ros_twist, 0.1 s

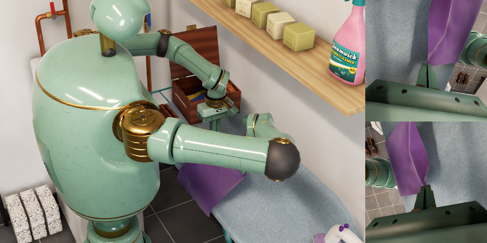R 393 -140 977, -1 30 -95, 100 2 0, 2. L 391 55 980, 0 -2 -100, -100 -1 0, 2. Base. Camera -268 -1173 2016, 33 75 -58, 91 -41 -1

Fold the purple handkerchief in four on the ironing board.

right_twist: {linear: {x: 0.124, y: 0.005, z: -0.003}, angular: {x: -0.03, y: -0.09, z: 0.02}}
right_gripper: {position: 0.004}
left_twist: {linear: {x: 0.130, y: 0.003, z: -0.003}, angular: {x: -0.02, y: -0.08, z: 0.04}}
left_gripper: {position: 0.000}
cmd_vel: {linear: {x: 0.000, y: 0.000}, angular: {z: 0.00}}
